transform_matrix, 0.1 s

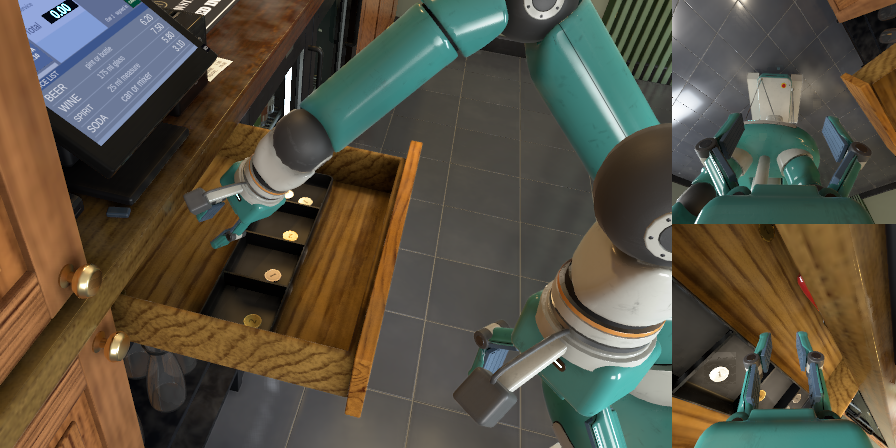R 488 -572 71, 31 -46 -83, 12 -85 52, 32. L 433 -73 244, 0 0 -100, 0 -100 0, 96. Camera 715 33 650, -44 -61 -66, -85 52 9
right matrix: 0.943 0.119 0.312 0.488 0.260 -0.846 -0.465 -0.572 0.209 0.519 -0.829 0.071; gripper: 0.032
left matrix: 1.000 -0.001 -0.001 0.433 -0.001 -1.000 -0.001 -0.073 -0.001 0.001 -1.000 0.244; gripper: 0.096

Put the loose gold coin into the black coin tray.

right matrix: 0.897 0.233 0.377 0.513 0.405 -0.776 -0.483 -0.558 0.180 0.586 -0.790 0.064; gripper: 0.000
left matrix: 1.000 -0.001 -0.001 0.433 -0.001 -1.000 -0.001 -0.073 0.000 0.001 -1.000 0.244
